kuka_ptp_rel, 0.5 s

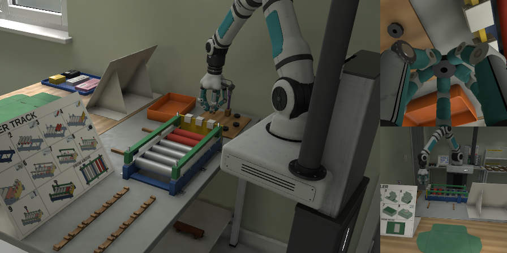R joints 32 31 107 0 42 -54, 500 -273 137, 0 -1 -100, 92 39 0, 22, tips 0 -18 145, 18 -4 145, 12 15 146, -11 15 146, -17 -7 146. Torso joints 692. Base. Camera -289 1046 756, 51 -75 -42, -81 -58 7

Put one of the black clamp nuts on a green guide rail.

PTP_REL {A1 -8.82, A2 -11.42, A3 14.58, A4 -0.04, A5 -3.34, A6 -34.82}
GRIP(7.1)
